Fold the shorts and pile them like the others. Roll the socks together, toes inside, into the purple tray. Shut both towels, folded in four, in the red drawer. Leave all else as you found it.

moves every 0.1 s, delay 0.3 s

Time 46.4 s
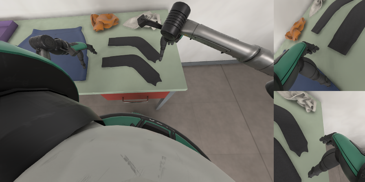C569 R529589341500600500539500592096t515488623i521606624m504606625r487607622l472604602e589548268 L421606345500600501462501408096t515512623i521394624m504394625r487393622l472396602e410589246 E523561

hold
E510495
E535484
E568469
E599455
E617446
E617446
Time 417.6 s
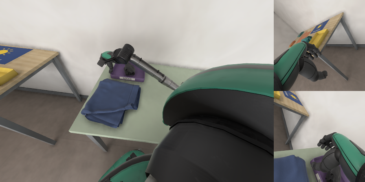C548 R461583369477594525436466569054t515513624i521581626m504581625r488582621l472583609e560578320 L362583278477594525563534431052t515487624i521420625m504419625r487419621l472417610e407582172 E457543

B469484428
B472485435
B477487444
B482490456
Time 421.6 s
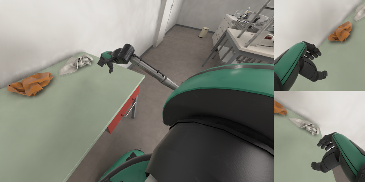C549 R461583369476594525436466569054t515513624i521581626m504581625r488582621l472583609e563578317 L362582277477594524563534430052t515487624i521420625m504419625r487419621l472417610e407582172 E457543

B529453462
B528453462
B525459466
B519470474
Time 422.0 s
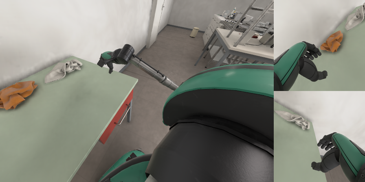C549 R461583369477594525436466569054t515513624i521581626m504581625r488582621l472583609e562578315 L362583278477594525563534431052t515487624i521420625m504419625r487419621l472417610e407582169 E457543

B511483485
hold
hold
hold
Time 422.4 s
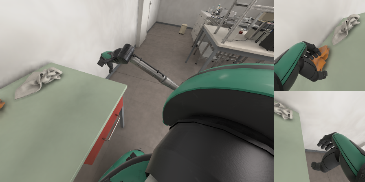C549 R461583369477594525436466569054t515513624i521581626m504581625r488582621l472583609e563578316 L362582277477594524563534430052t515487624i521420625m504419625r487419621l472417610e407582171 E457543

hold
hold
hold
hold
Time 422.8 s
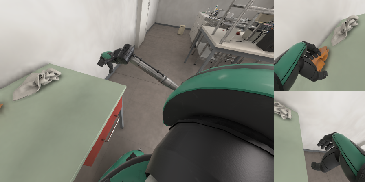C548 R461583369477594525436466569054t515513624i521581626m504581625r488582621l472583609e564578319 L362583278477594525563534431052t515487624i521420625m504419625r487419621l472417610e407582174 E457543

hold
E508500
E529499
E561497
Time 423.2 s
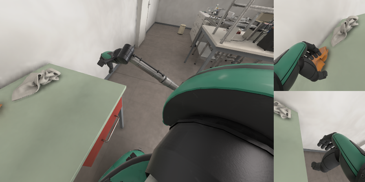C548 R461583369477594525436466569054t515513624i521581626m504581625r488582621l472583609e564578318 L362583278477594525563534431052t515487624i521420625m504419625r487419621l472417610e407582174 E457543

E595495
E623494
E641493
E644493
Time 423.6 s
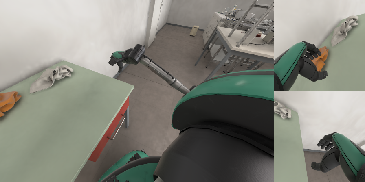C549 R474583372479594527443466575054t515513624i521581626m504581625r488582621l472583609e572578311 L367583290479594527557534425052t515487624i521420625m504419625r487419621l472417610e402582182 E462543

E634494
E610495
E576496
hold
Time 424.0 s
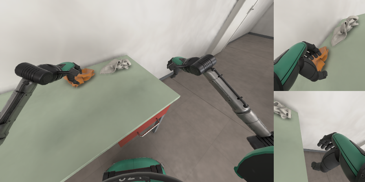C549 R552583364496594534490466593054t515513624i521581626m504581625r488582621l472583609e604578261 L418582349496594534510534406052t515487624i521420625m504419625r487419621l472417610e392582239 E494541

hold
hold
hold
hold
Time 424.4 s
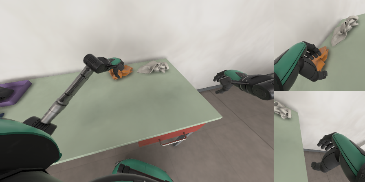C547 R600583332510594533527466590054t515513624i521581626m504581625r488582621l472583609e609578218 L471583370510594533473534410052t515487624i521420625m504419625r487419621l472417610e405582278 E517540

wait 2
L499500500
L497500499 B501499498
L494500498500499500500 B501498496
L491499498 B501498494
L488499498500498500500 B502498492
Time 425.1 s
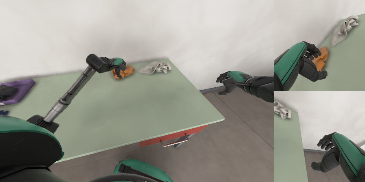C547 R601583331510594533528466590054t515513624i521581626m504581625r488582621l472583609e609578216 L473583371510594533472534410052t515487624i521420625m504419625r487419621l472417610e405583279 E517540

L485499497500498500500 B503497490
L483501496500497500500 B503496488
L481500495500497500500 B503496486
L479499494500497500500 B503495485
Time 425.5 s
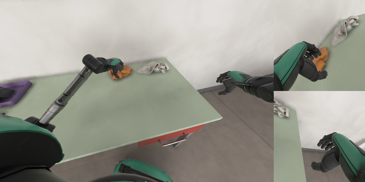C547 R601583331510594533528466590054t515513624i521581626m504581625r488582621l472583609e608578217 L468583370510594533474534410052t515487624i521420625m504419625r487419621l472417610e402582277 E517540

L476500493500497500500 B503495483
L474500492500496500500 B504494482
L472500492499496500500 B505494480
L471500492499496501500 B505494479
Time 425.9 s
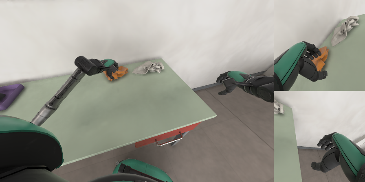C547 R601583331510594533528466590054t515513624i521581626m504581625r488582621l472583609e608578217 L460583368508594533477534409052t515487624i521420625m504419625r487419621l472417610e397581272 E517540

L470499491500495501500 B505494478
L468499489500495500500 B505493477
L467500487500495500500 B505492476
L467500486500495501500 B505492476
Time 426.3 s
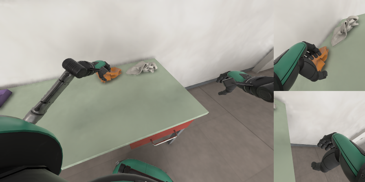C547 R601583331510594533528466590054t515513624i521581626m504581625r488582621l472583609e608578217 L448583364506594533483534408052t515487624i521420625m504419625r487419621l472417610e392579264 E517540

L467500486500495501500 B506492475
L467500486499495500500 B506492475
L467500486499495500500 B506492475
L467500485500495500500 B505493475
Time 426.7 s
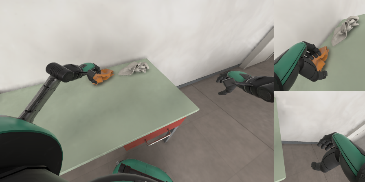C547 R601583331510594533528466590054t515513624i521581626m504581625r488582621l472583609e609578216 L436583360504594534489535407052t515487624i521420625m504419625r487419621l472417610e390580254 E517540

L468500484500495500500 B505493475
L468500483500495500500 B505492476
L470499483499495501500 B506492476
L472499484499495501500 B506493477
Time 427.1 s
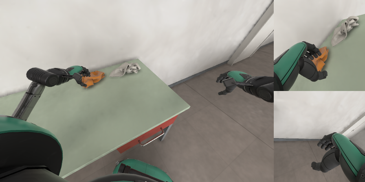C547 R601583331510594533528466590054t515513624i521581626m504581625r488582621l472583609e608578216 L422583354502594534495534406052t515487624i521420625m504419625r487419621l472417610e391583243 E517540

L473500485500495500500 B505494478
L473501485500496500500 B504494479
L475500484500496500500 B504494480
L478499485500496500500 B504494482
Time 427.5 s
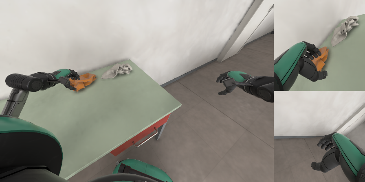C547 R601583331510594533528466590054t515513624i521581626m504581625r488582621l472583609e608578217 L407583346499594534503534406052t515487624i521420625m504419625r487419621l472417610e392584233 E517540

L480499487500497500500e502498486 B504495483
L482500488499497500500e502497487 B504495485
L483500489499497500500 B503496487
L486500490500498500500 B503496488
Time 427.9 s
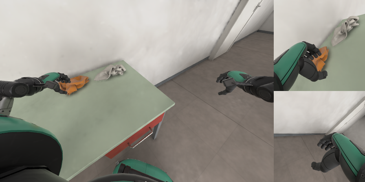C547 R601583331510594533528466590054t515513624i521581626m504581625r488582621l472583609e609578216 L398583341497594534508534406052t515487624i521420625m504419625r487419621l472417610e396585226 E517540

L489500491500498500500 B502497490
L491500494 B502497492
L494500496500499500500 B501498494
L495500497
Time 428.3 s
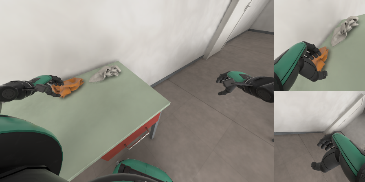C547 R601583331510594533528466590054t515513624i521581626m504581625r488582621l472583609e608578217 L391583335496594534511534407052t515487624i521420625m504419625r487419621l472417610e397585221 E517540

hold
hold
hold
hold
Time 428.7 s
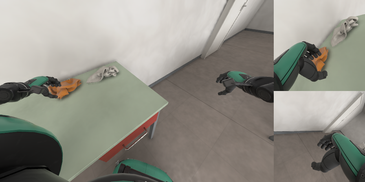C547 R601584331510594533528466590054t515513624i521581626m504581625r488582621l472583609e608578216 L388583334496594534512534407052t515487624i521420625m504419625r487419621l472417610e398585220 E517540

L502500510499497500500t500501500i500499500m500499500r500499500l500499500
L504500521497494499500
L507501534495490498500
L509503543494488498500
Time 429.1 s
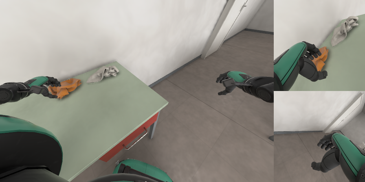C547 R601583331510594533528466590054t515513624i521581626m504581625r488582621l472583609e609578216 L388583334495594534513534407052t515487624i521420625m504419625r487419621l472417610e398585220 E517540

L509504548494486498500
L508505550494485498500
L508507550493484498500
L507508549493484498500e490469559
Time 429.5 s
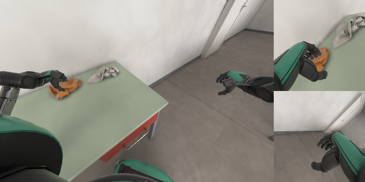C547 R601583331510594533528466590054t515513624i521581626m504581625r488582621l472583609e609578216 L391584346494596527525528407054t515488624i521419625m504418625r487419621l472416610e392583235 E517540

L504509546494485498500
L502510544495486498500
L501514543495486497500
L501519544495487496500
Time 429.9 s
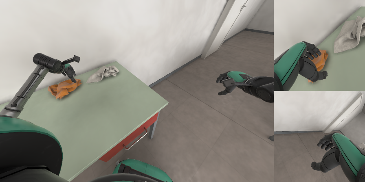C547 R601583331510594533528466590054t515513624i521581626m504581625r488582621l472583609e609578216 L394588369493599514548516414054t515488624i521419625m504418625r487419621l472416610e386573260 E517540

L502522542496488496500
L502523537497489496500
L502519529498491497500
L502515521498494498500
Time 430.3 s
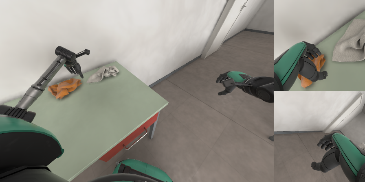C547 R601584331510594533528466590054t515513624i521581626m504581625r488582621l472583609e609578216 L394595387496600504565506424054t515488624i521419625m504418625r487419621l472416610e393567281 E517540

L502509512
hold
hold
hold
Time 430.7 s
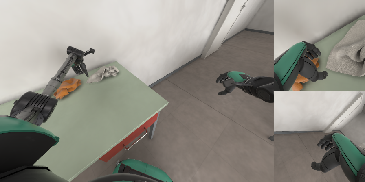C547 R601584331510594533528466590054t515513624i521581626m504581625r488582621l472583609e608578216 L394602397500600499574499432054t515488624i521419625m504418625r487419621l472416610e407567295 E517540

L501504501
L501510503
L501516505
L501520506
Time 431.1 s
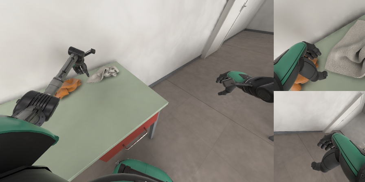C547 R601584331510594533528466590054t515513624i521581626m504581625r488582621l472583609e609578216 L395602398500600500574500432054t515488624i521419625m504418625r487419621l472416610e408567296 E517540

L501523506
L501523505
L500522504
L501520503
